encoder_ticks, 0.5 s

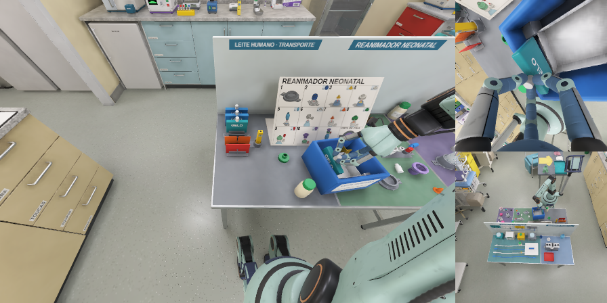R joints 46 10 107 30 74 84, 318 -197 151, 8 44 -90, -79 -52 -32, 11, tips 0 -15 146, 10 5 144, -12 7 145. Torso joints 174. Base. Head -3 55. Camera 51 206 593, 57 -3 -82, -5 -100 0
2571,2161,3269,2390,2895,3005,11,0,-15,146,10,5,144,-12,7,145,174,0,0,2048,2016,2672

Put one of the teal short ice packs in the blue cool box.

2529,2242,3217,2354,2906,3072,0,0,0,138,-4,-2,135,5,-6,132,174,0,0,2048,2016,2672
